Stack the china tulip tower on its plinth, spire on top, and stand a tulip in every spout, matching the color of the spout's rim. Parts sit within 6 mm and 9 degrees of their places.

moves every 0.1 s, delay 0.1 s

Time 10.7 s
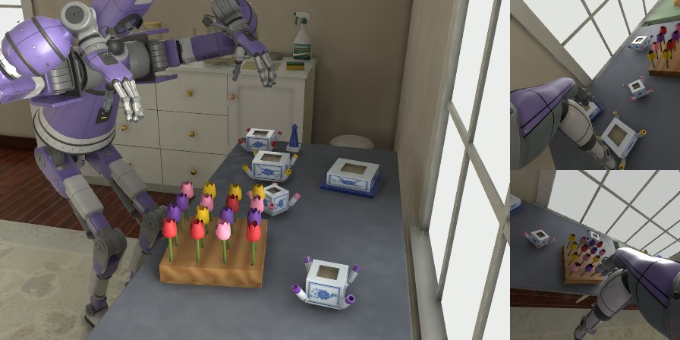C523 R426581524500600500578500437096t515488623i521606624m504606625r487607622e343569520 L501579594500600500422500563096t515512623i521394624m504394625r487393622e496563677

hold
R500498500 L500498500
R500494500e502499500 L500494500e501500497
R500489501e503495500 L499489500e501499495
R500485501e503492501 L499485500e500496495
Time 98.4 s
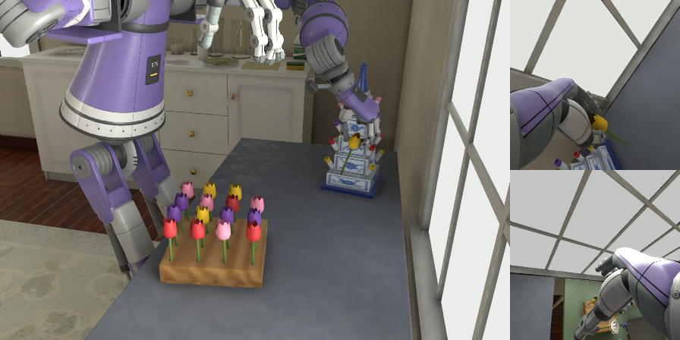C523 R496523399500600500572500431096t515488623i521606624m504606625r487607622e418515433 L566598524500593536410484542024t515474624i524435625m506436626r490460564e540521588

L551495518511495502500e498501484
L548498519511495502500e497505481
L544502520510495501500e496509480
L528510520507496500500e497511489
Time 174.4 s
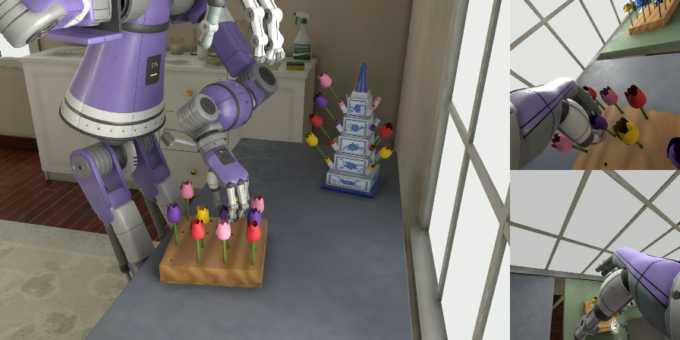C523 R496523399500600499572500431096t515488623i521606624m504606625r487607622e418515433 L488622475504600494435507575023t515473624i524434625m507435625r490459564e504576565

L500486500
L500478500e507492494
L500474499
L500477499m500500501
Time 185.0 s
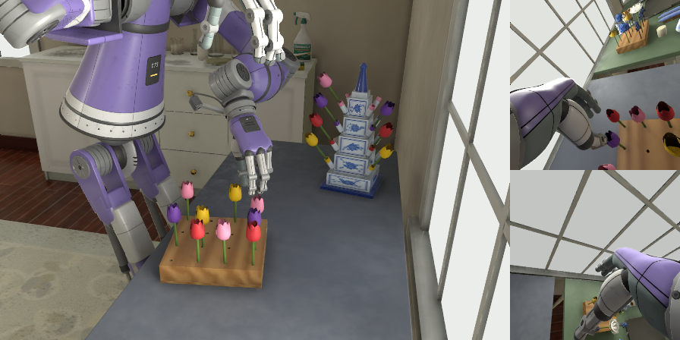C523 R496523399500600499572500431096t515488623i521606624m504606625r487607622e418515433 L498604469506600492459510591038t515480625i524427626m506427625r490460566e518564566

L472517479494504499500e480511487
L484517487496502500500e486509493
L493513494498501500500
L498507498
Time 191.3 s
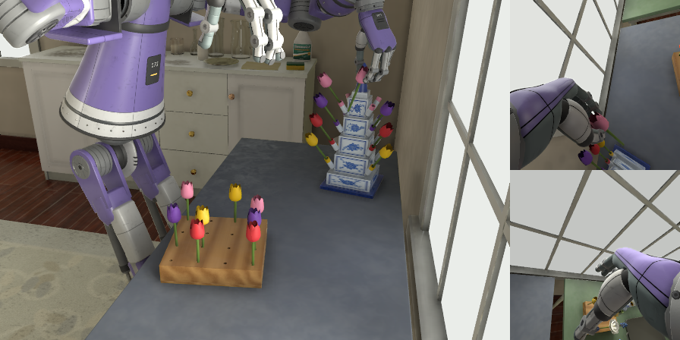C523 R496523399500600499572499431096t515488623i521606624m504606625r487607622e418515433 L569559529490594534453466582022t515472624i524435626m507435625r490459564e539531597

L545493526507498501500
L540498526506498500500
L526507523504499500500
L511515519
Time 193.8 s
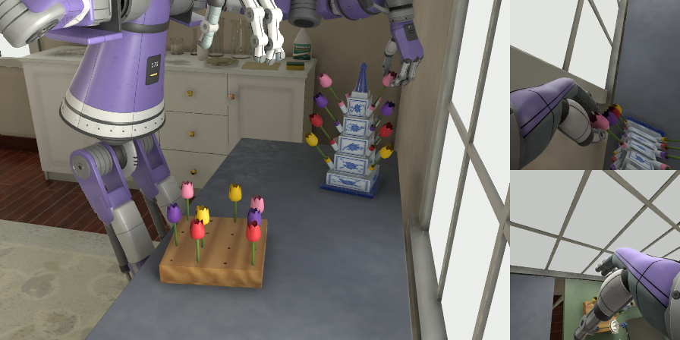C523 R496523399500600500572500431096t515488623i521606624m504606625r487607622e418515433 L589567550487589544453456576022t515472625i524435626m507435625r490459564e539530602

L499505503
L499505503
L499505503e500499504
L499504503e501498504
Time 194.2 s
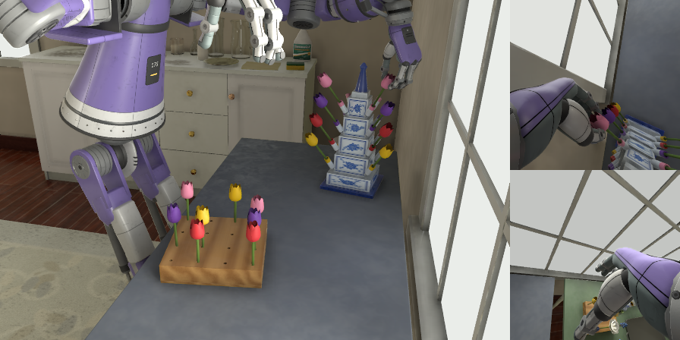C523 R496523399500600500572500431096t515488623i521606624m504606625r487607622e418515433 L589569551487589544453456576022t515472625i524435626m507435625r490459564e539532603

L499504503
L499504502
L500502501
L500501501
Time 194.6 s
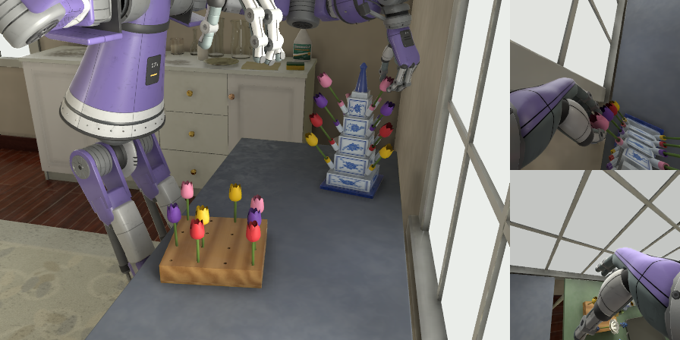C523 R496523399500600500572500431096t515488623i521606624m504606625r487607622e418515433 L588570552487589544453456576022t515472625i524435626m507435625r490459564e538532605

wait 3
Lt500499500i500501500
Lt500501500i500499500
Lt500502500i500498500m500498500
Lt500503500i500498500m500497500
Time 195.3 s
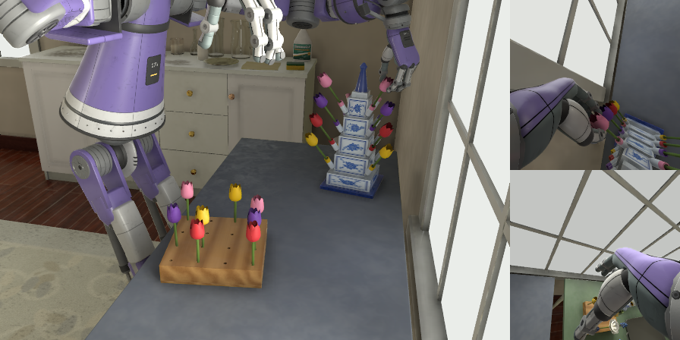C523 R496523399500600499572500431096t515488623i521606624m504606625r487607622e418515433 L588571553487589544453456576022t515472625i524435626m507435625r490459564e538532606

Lt500503500i500497500m500496500
Lt500506500i500494500m500494500r500500501
Lm500495500
hold
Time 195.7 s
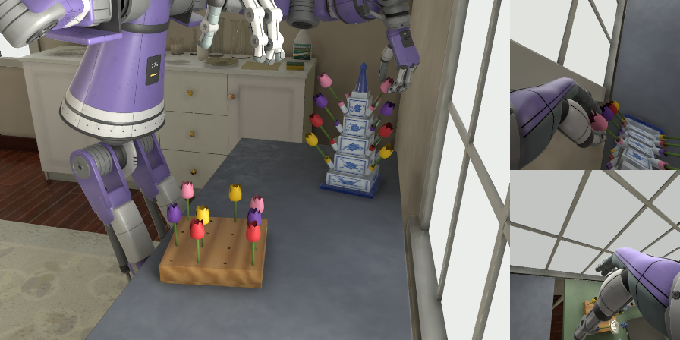C523 R496523399500600499572500431096t515488623i521606624m504606625r487607622e418515433 L588571553487589544453456576033t515477625i524429626m507429625r490459565e538532606

Lr500501501
hold
hold
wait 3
L501494496
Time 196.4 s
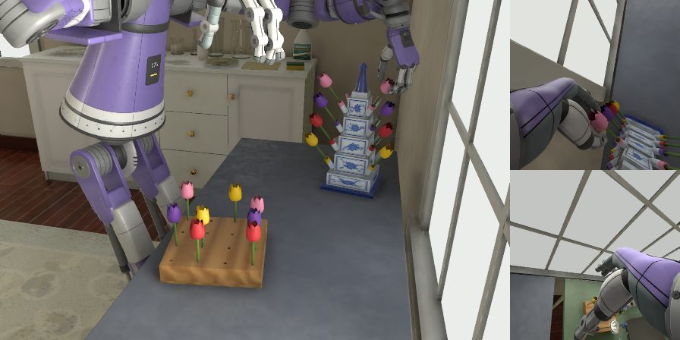C523 R496523399500600499572500431096t515488623i521606624m504606625r487607622e418515433 L588571553487589544453456576037t515479625i524427626m507427625r490460566e538532606

L502486491
L498478481
L491478474498500499500
L477491471496500498500
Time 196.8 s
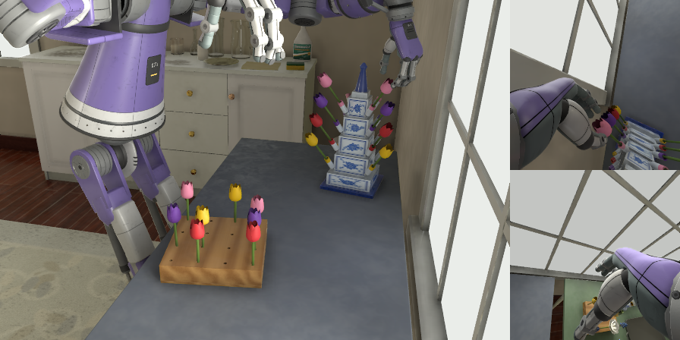C523 R496523399500600499572500431096t515488623i521606624m504606625r487607622e418515433 L588564547487589543453456576037t515479625i524427626m507427625r490460566e539529602

L463508473494500498500
L457517475494500498500
L455518474493500498500
L456517474493500498500
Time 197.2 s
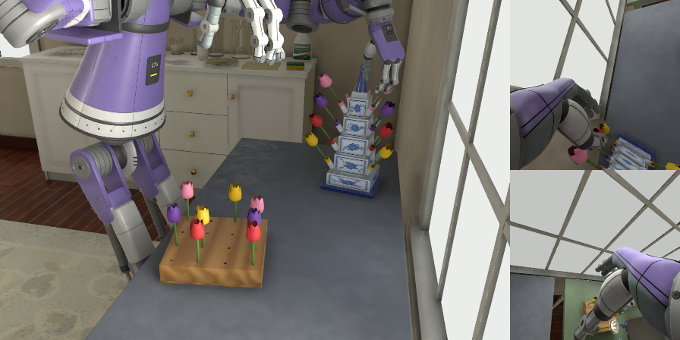C523 R496523399500600500572500431096t515488623i521606624m504606625r487607622e418515433 L572567535490593536451464580037t515479625i524427626m507427625r490460566e538534602

L455518474493500498500e495516503
L455518474493500498500
L456518474494500498500
L456519474494500498500
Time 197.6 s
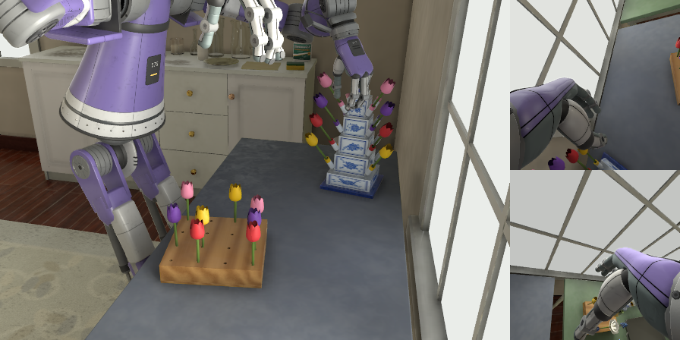C523 R496523399500600499572500431096t515488623i521606624m504606625r487607622e418515433 L553575524494596526450474583037t515479625i524427626m507427625r490460566e536541604

L457518474493499498500
L455518474493500498500
L456518474493500498500
L455518474493500498500
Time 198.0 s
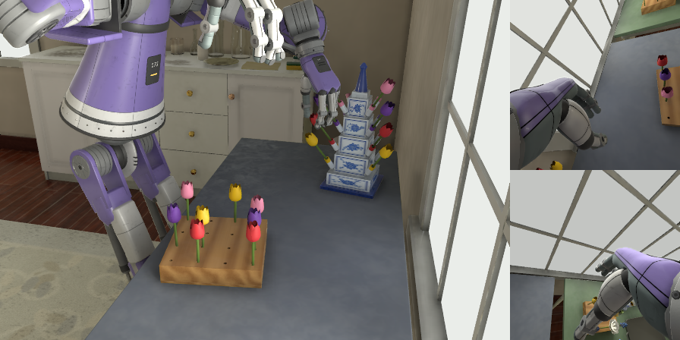C523 R496523399500600499572500431096t515488623i521606624m504606625r487607622e418515433 L534583513497599517449484585037t515479625i524427626m507427625r490460566e533550599

L456518474493500497500
L457518474494500497500e489519477
L455519474494500498500e487519475
L455518474493500498500
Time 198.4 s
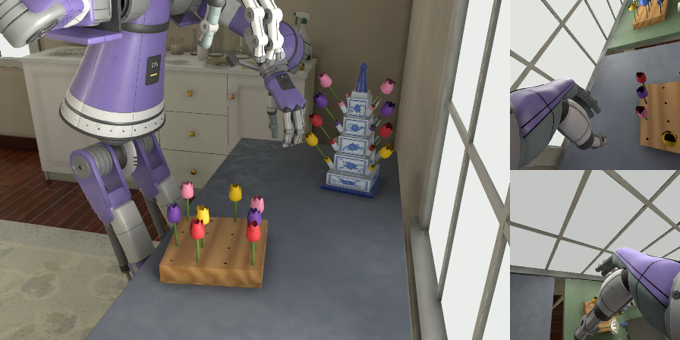C523 R496523399500600499572500431096t515488623i521606624m504606625r487607622e418515433 L516590501501600507449494586037t515479625i524427626m507427625r490460566e528559589

L455518474493500497500
L455518474493500497500
L456518474493500498500
L455519474493500498500e474517474
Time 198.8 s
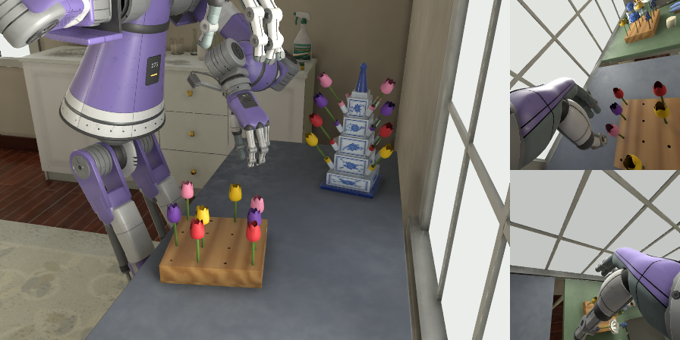C523 R496523399500600499572500431096t515488623i521606624m504606625r487607622e418515433 L496598490504600497448505586037t515479625i524427626m507427625r490460566e520568578

L457519475494500497500e474514475
L461520477494501497500e473513478
L466521480495501498500e474513483
L478519486496500499500e482509490
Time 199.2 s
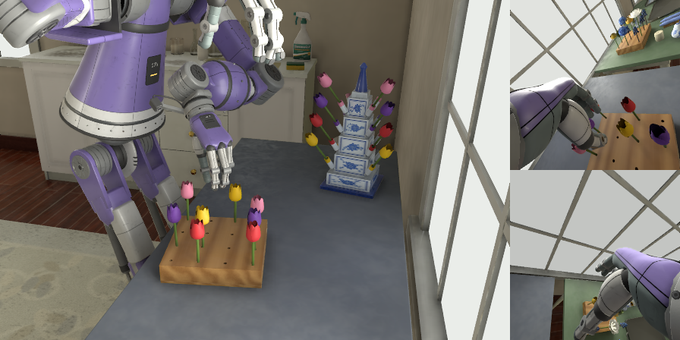C523 R496523399500600499572500431096t515488623i521606624m504606625r487607622e418515433 L479606479508599488449514585037t515479625i524427626m507427625r490460566e508574568

L488516493
L496509497
L499503500
hold
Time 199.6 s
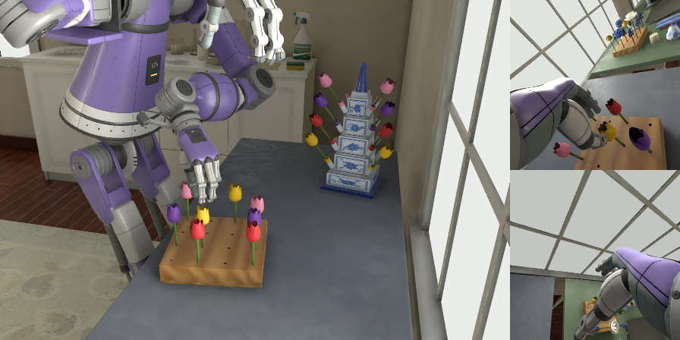C523 R496523399500600499572500431096t515488623i521606624m504606625r487607622e418515433 L474612476509599486449517584037t515479625i524427626m507427625r490460566e503577565

hold
L501506499
L502512499
L501518499
L501520499
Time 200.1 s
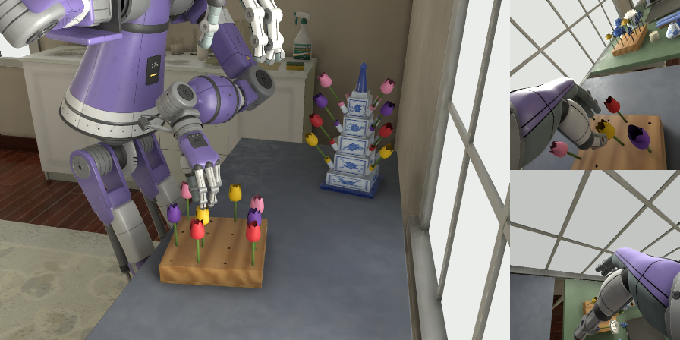C523 R496523399500600500572500431096t515488623i521606624m504606625r487607622e418515433 L475615476509599486449517584037t515479625i524427626m507427625r490460566e502578566

L501519500
L501514500499500499500
L500507500
L500502500500500500500
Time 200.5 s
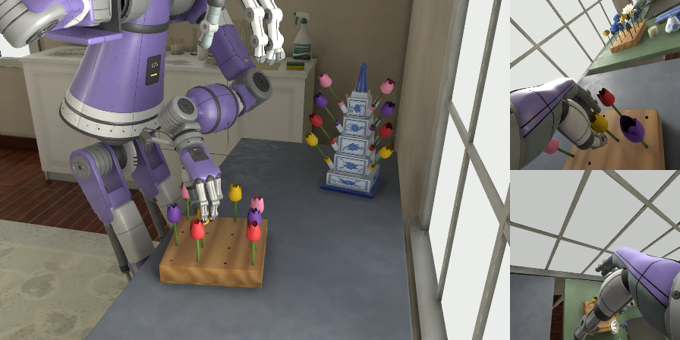C523 R496523399500600499572500431096t515488623i521606624m504606625r487607622e418515433 L475622476509598485449518584037t515479625i524427626m507427625r490460566e500580567

hold
L500500500t500496500i500504500m500503500
Lt500493500i500507500m500509500
Lm500505500
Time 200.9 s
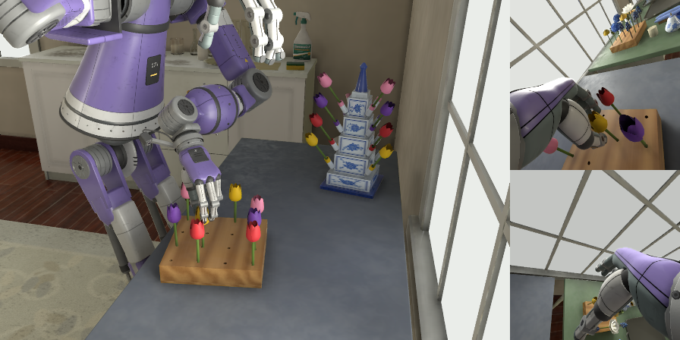C523 R496523399500600499572500431096t515488623i521606624m504606625r487607622e418515433 L475622476509598485449517584034t515478625i524429626m507429625r490460566e500580567

Lt500494500i500507500m500506500
Lt500497500i500503500m500502500
Lt500498499i499502499r500500499
Lm500500499
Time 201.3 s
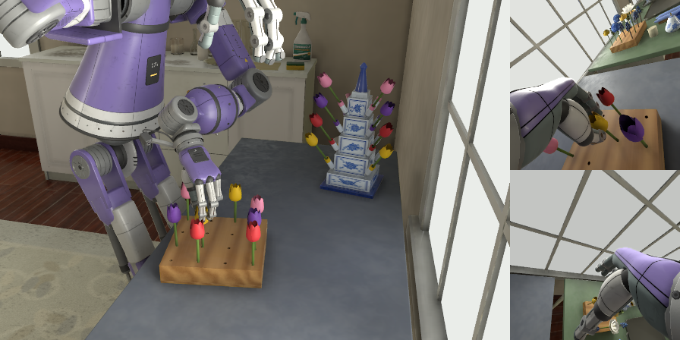C523 R496523399500600499572500431096t515488623i521606624m504606625r487607622e418515433 L475622476509598485449517584024t515473625i524435626m507435626r490460566e500580567

hold
Lr500499499
hold
L500499500
L500493500
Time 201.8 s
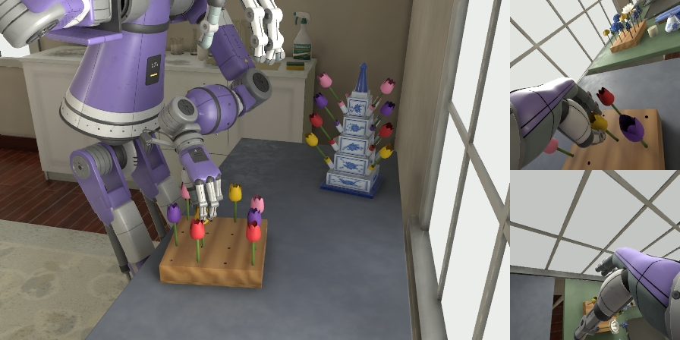C523 R496523399500600499572500431096t515488623i521606624m504606625r487607622e418515433 L475622476509598485449517584024t515473624i524434625m507434625r490459564e500580567

L500486500e505495496
L500478500e507493494
L500473499i500501500m500501500e506493494
L500477499e504494495
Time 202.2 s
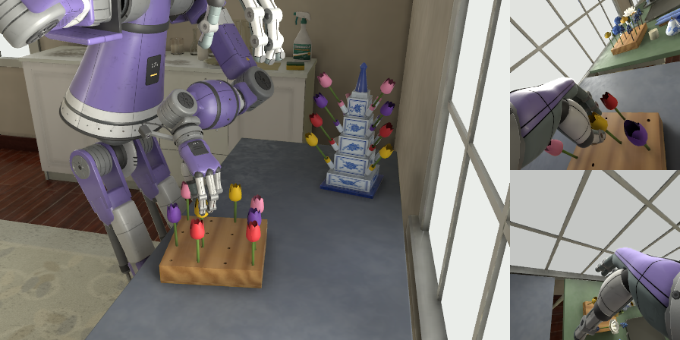C523 R496523399500600500572500431096t515488623i521606624m504606625r487607622e418515433 L475617476509598485449517584024t515473624i523435625m507434625r490459564e502578566

L500483500e503495496
L500491500
hold
hold
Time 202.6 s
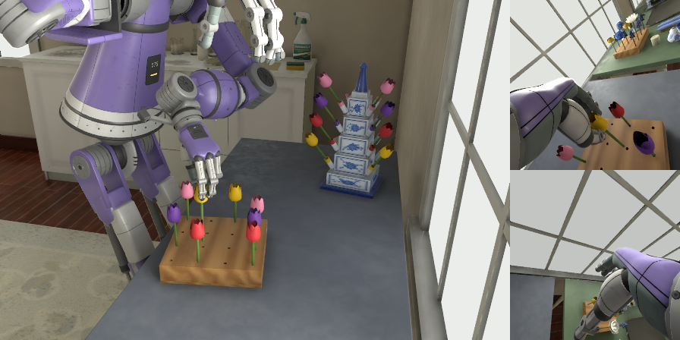C523 R496523399500600499572500431096t515488623i521606624m504606625r487607622e418515433 L475609476509598485449517584023t515473624i524434625m507435625r490459564e503577564

hold
L502492502
L506484505500499501500
L517479512500496502500
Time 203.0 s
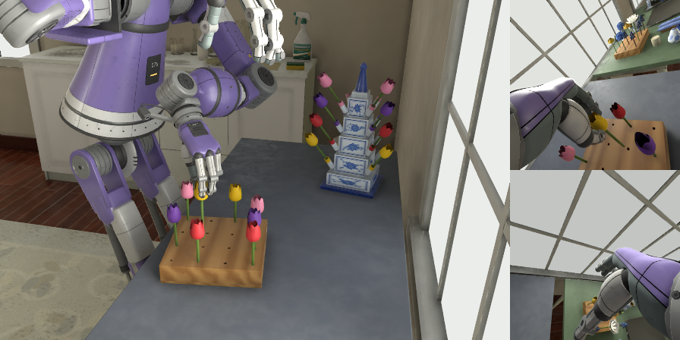C523 R496523399500600500572500431096t515488623i521606624m504606625r487607622e418515433 L475607476509598485449517584023t515473624i524435625m507435625r490459564e503576564

L528477520500494502500t500499500
L536475526500493503500e524492522
L540474529500492503500e526489525
L540474529501492503500t500498500
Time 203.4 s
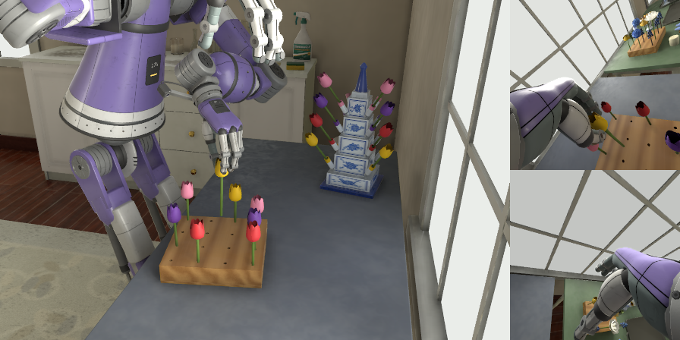C523 R496523399500600500572500431096t515488623i521606624m504606625r487607622e418515433 L490596487506599485440515578023t515473624i524435625m507435625r490459564e513573574

L540473529501492503500
L539474529501492503500
L540474529500491503500m500501500e518485528
L540474529500491504500e518483528
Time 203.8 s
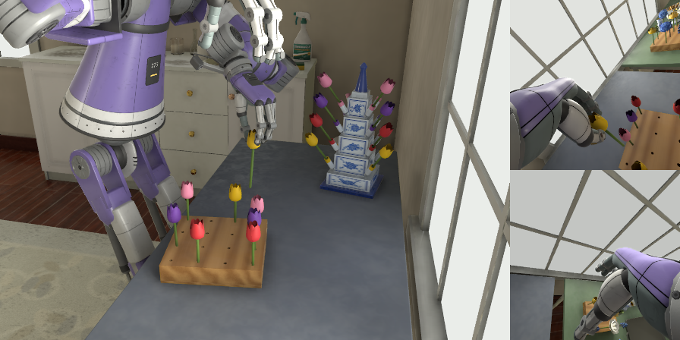C523 R496523399500600500572500431096t515488623i521606624m504606625r487607622e418515433 L505586498503599487431512572023t515473625i524435625m507435625r490459564e519570582

L540474529500492504500
L539474528501492503500
L540473529501492503500
L540473529500492503500
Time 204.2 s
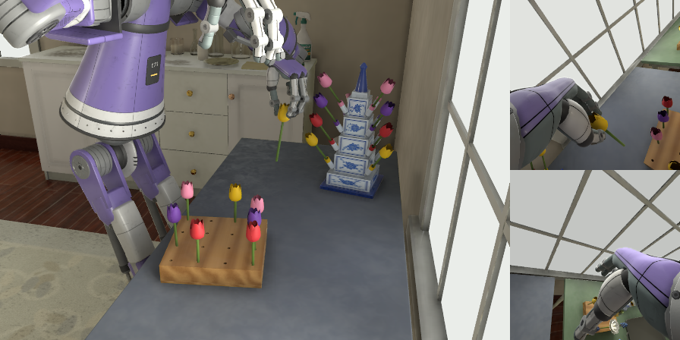C523 R496523399500600500572500431096t515488623i521606624m504606625r487607622e418515433 L522574510499599487423508563023t515473625i524435625m507435625r490459564e526563594

L539475529500492503500
L540474529501491504500
L541473530501491504500e508478524
L541473530500491503500
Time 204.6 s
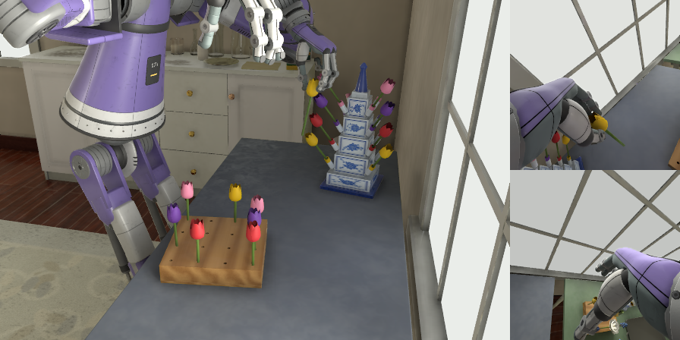C523 R496523399500600500572500431096t515488623i521606624m504606625r487607622e418515433 L538563522495599487415503553023t515473625i524435625m507435625r490459564e530555605

L540474530500491503500
L540474529500492503500i500502500m500501500
L540474529500492503500
L541473530500491503500
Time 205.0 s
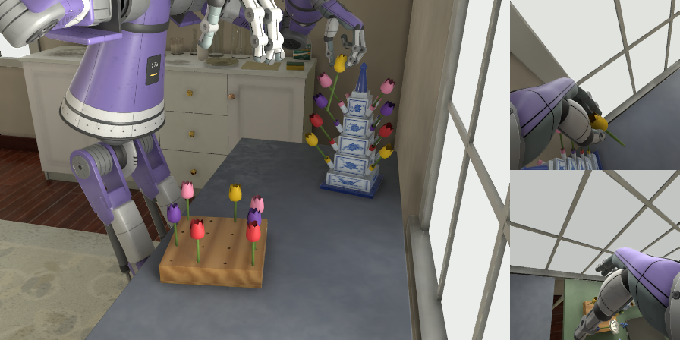C523 R496523399500600500572500431096t515488623i521606624m504606625r487607622e418515433 L556552534492599486409499542022t515473625i524435626m507435625r490459564e532547614

L541474530501491503500i500501500
L541478531501491504500
L540483532500491504500t500498499
L541490535500491503500
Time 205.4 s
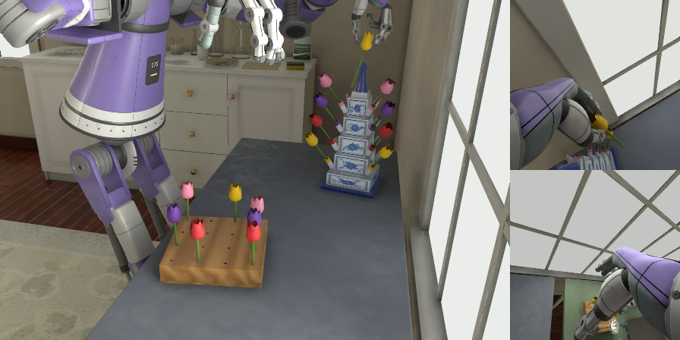C523 R496523399500600499572500431096t515488623i521606624m504606625r487607622e418515433 L573542547488598485405493530022t515473625i524435626m507436625r490459564e534539618

L542498537500491503500
L540510537500492503500t500498500
L535519535501492502500
L531529534501492502500
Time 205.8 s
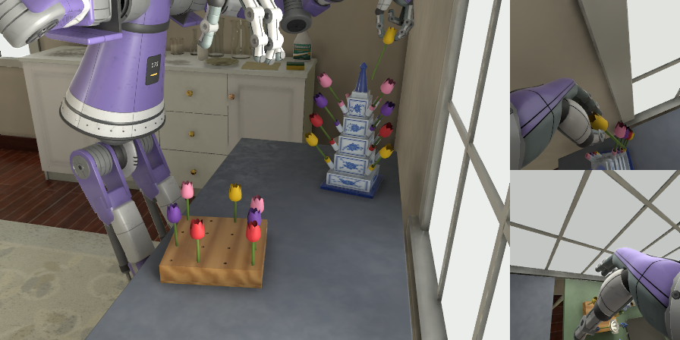C523 R496523399500600499572499431096t515488623i521606624m504606625r487607622e418515433 L590543563485597484402488518022t515473624i524435626m507435625r490459564e534536621

L527536532500494502500
L524542531501494501500e492508514
L521543528501495501500
L519544527500495502500
